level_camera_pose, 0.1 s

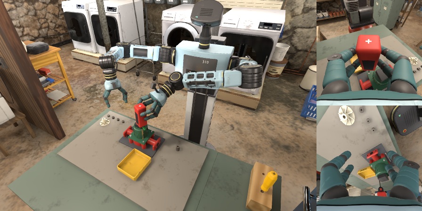R -241 576 804, 9 98 -19, 90 0 43, 80, tips 19 -48 131, 19 48 131, -19 48 131, -19 -48 131. L -83 512 626, -74 45 -49, -55 0 83, 35, tips 19 24 130, 19 -27 131, -19 -27 131, -19 24 131. Base. Camera 766, -1 60 80, 100 2 0
R440644451509598481590500543080t500500500i500500500m500500500r500500500 L479628407426545451445500583035t500500500i500500500m500500500r500500500 B500500500

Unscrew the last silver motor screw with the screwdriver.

Rt500500499 L479629407425545451445500583020t500469485i500546472m500546471r500456473
